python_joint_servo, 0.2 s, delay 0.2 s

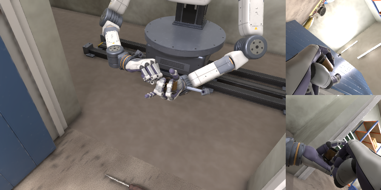R joints 30 20 -45 80 -53 35 78, 572 64 302, 36 74 -57, 6 59 81, 0, tips 21 44 80, 17 51 125, 6 44 74, -10 40 67, -22 38 60. L joints 27 21 -63 73 -111 -62 -46, 599 99 369, 32 -14 94, -94 8 34, 15, tips 16 -27 123, 22 -53 99, 3 -61 115, -12 -51 95, -37 -120 88. Torso joints 122. Base. Camera 1093 230 746, -68 -30 -67, -41 91 1
right.servo_j([0.523, 0.343, -0.780, 1.388, -0.924, 0.612, 1.360])
right.gripper.move(0.000)
right.move_thumb(0.021, 0.044, 0.080)
right.move_index(0.017, 0.051, 0.125)
right.move_middle(0.006, 0.044, 0.074)
right.move_ring(-0.010, 0.040, 0.067)
right.move_little(-0.022, 0.038, 0.060)
left.servo_j([0.467, 0.366, -1.100, 1.278, -1.936, -1.083, -0.805])
left.gripper.move(0.015)
left.move_thumb(0.016, -0.027, 0.123)
left.move_index(0.022, -0.053, 0.099)
left.move_middle(0.003, -0.061, 0.115)
left.move_ring(-0.012, -0.051, 0.095)
left.move_little(-0.037, -0.120, 0.088)
torso.move(0.122)
base.move(0.000, 0.000, 0.000)

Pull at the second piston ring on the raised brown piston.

right.servo_j([0.522, 0.316, -0.778, 1.340, -0.926, 0.617, 1.330])
right.move_thumb(0.021, 0.044, 0.081)
right.move_index(0.016, 0.056, 0.126)
right.move_middle(0.006, 0.044, 0.075)
left.servo_j([0.452, 0.361, -1.084, 1.328, -1.901, -1.058, -0.828])
left.gripper.move(0.002)
left.move_thumb(0.015, -0.026, 0.125)
left.move_index(0.022, -0.052, 0.098)
left.move_middle(0.003, -0.060, 0.115)
left.move_ring(-0.011, -0.048, 0.091)
